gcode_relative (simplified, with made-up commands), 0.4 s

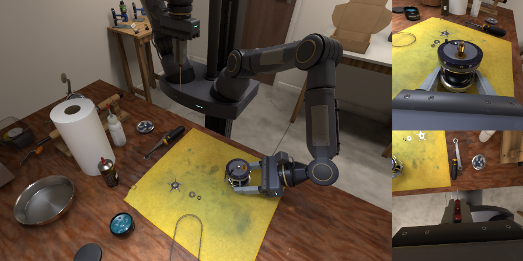R 353 103 286, 9 0 -100, -1 -100 0, 11. L 473 409 28, 30 -83 -47, -93 -37 5, 69. Base. Camera 863 514 594, -60 -41 -69, -56 83 0

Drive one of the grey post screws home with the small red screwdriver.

T1 G91 G1 X-0.4 Y0.1 Z0.3 A0.0 B0.0 C0.0 S0.0
T2 G91 G1 X-10.6 Y-54.6 Z24.3 A-2.8 B-2.6 C-1.0 S59.4
